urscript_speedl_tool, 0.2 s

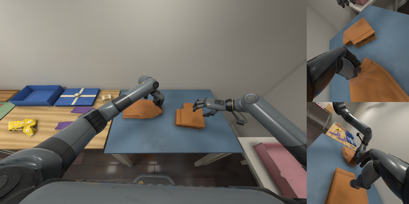R 279 507 347, -34 93 15, -84 -37 39, 54, tips 16 12 123, 27 82 125, 6 82 124, -16 83 121. L 27 601 478, -15 99 0, -99 -15 -4, 0, tips 17 -47 120, 24 -57 125, 6 -55 124, -13 -50 121. Base. Head 2 50. Camera 1460, 0 77 64, 100 0 0

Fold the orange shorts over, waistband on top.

speedl(in_tool([0.000, 0.000, 0.000, 0.00, 0.00, 0.00]), a=5) # right
rq_move(111) # right
set_thumb([0.000, 0.000, 0.000]) # right
set_index([0.000, 0.000, 0.000]) # right
set_middle([0.000, 0.000, 0.000]) # right
set_ring([0.000, 0.000, 0.000]) # right
speedl(in_tool([0.007, -0.049, 0.043, -0.08, 0.01, 0.00]), a=5) # left
rq_move(255) # left
set_thumb([0.000, 0.000, 0.000]) # left
set_index([0.000, 0.000, 0.000]) # left
set_middle([0.000, 0.000, 0.000]) # left
set_ring([0.000, 0.000, 0.000]) # left
set_base([0.000, 0.000, 0.00])
set_head([0.00, 0.00])
